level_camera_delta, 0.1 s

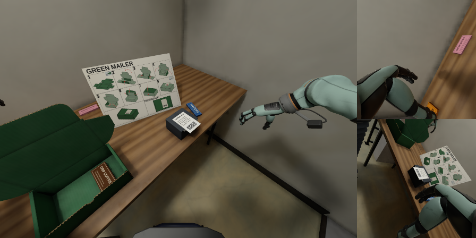R 296 361 303, 3 100 6, -94 0 34, 71, tips 13 -3 105, 18 80 106, 3 81 105. L -643 288 305, -12 99 -9, 52 -1 -85, 75, tips 13 4 104, 18 -83 105, 3 -83 105. Base. Head 0 34. Camera 1279, 0 73 68, 100 0 0

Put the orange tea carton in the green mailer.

R500500500500500500501t500500500i500500500m500500500 L464531502501491501501t500500500i500500500m500500500 B500500500
